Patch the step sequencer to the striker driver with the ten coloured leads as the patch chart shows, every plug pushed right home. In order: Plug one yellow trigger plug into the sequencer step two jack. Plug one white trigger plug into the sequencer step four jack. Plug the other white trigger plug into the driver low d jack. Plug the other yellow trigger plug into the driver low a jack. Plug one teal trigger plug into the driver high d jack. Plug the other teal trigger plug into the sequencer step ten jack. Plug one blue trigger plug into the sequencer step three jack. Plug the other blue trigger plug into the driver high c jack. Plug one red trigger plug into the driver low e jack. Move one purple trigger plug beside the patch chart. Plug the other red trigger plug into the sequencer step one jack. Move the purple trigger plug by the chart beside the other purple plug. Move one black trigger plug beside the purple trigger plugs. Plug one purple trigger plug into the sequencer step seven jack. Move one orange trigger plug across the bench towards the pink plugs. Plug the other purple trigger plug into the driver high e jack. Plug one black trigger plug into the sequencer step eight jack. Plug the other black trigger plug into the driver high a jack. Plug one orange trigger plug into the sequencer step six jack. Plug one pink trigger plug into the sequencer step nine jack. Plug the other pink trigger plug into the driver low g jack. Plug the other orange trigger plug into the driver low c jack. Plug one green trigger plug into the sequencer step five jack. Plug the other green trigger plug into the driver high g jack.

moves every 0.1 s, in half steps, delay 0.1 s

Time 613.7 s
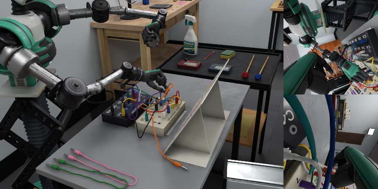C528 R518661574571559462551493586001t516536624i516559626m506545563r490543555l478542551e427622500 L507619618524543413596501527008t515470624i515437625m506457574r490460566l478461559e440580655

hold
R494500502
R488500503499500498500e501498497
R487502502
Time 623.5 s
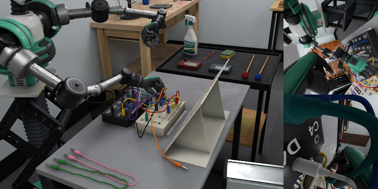C528 R515671576569560459551500586000t511537624i516557625m507545562r490543556l478542551e426624505 L506619618524543413596501527008t515470624i515437625m506457574r490460566l478461559e440580655

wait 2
R502510496t507528488i506471486
R501502497t503510497i502490497
R502500499t500499500i500501500
R499500498t500499500i500501500
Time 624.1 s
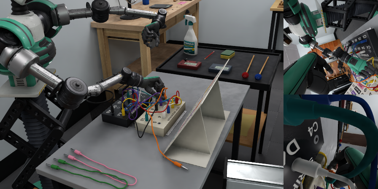C528 R515671576568560459551500586001t511536624i516558626m507545562r490543556l478542551e426624505 L507619618524543413596501527008t515470624i515437625m506457574r490460566l478461559e440580655

R494494502t500499500i499502500
R489484505t500499500
R481464511t501495500i500504499m500500502r500499501l500499501
R476444514t502496500m500497504r500499502l501497503
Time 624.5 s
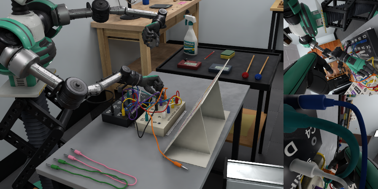C528 R514669577568561459551501586004t511534624i516560626m507545562r490543556l478542551e426624504 L507619618524543413596501527008t515470624i515437625m506457574r490460566l478461559e440580655

R476422511501500502500t503497500i500503500m500499505r500498506l500499504
R478408503502500503500m499499508r500499504l501499503e516470481
R473404485505502511500t502500500r500497504l501500506e515466465
R465412466510504518500m500500505r500498503l501499504e507468454
